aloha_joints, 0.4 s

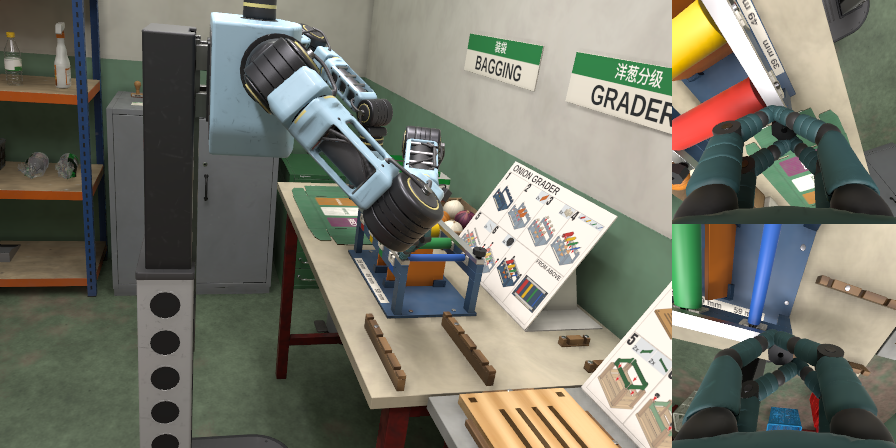R joints 44 35 -66 118 54 -101 143, 369 -96 156, 1 0 -100, 31 -95 0, 0, tips 19 -12 132, 19 -3 126, -19 15 133, -19 8 124. L joints 95 63 -121 126 -105 67 -141, 361 228 154, 0 0 -100, -90 44 0, 0, tips 20 -5 126, 19 -12 132, -19 3 126, -19 8 132. Torso joints 812. Base. Camera -47 -1169 620, 22 91 -35, 97 -20 10
[1.652, 1.104, -2.105, 2.200, -1.828, 1.178, -2.463, 0.00, 0.020, -0.005, 0.126, 0.019, -0.012, 0.132, -0.019, 0.003, 0.126, -0.019, 0.008, 0.132, 0.767, 0.613, -1.152, 2.054, 0.947, -1.758, 2.497, 0.00, 0.019, -0.012, 0.132, 0.019, -0.003, 0.126, -0.019, 0.015, 0.133, -0.019, 0.008, 0.124, 0.812, 0.000, 0.000, 0.000]

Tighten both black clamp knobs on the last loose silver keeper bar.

[1.654, 1.100, -2.110, 2.199, -1.829, 1.174, -2.635, 0.00, 0.018, -0.019, 0.115, 0.019, 0.028, 0.103, -0.019, 0.027, 0.107, -0.019, -0.031, 0.101, 0.740, 0.598, -1.132, 2.049, 0.925, -1.775, 2.647, 0.00, 0.019, 0.016, 0.115, 0.019, -0.029, 0.104, -0.019, -0.029, 0.101, -0.019, 0.028, 0.107, 0.812, 0.000, 0.000, 0.000]
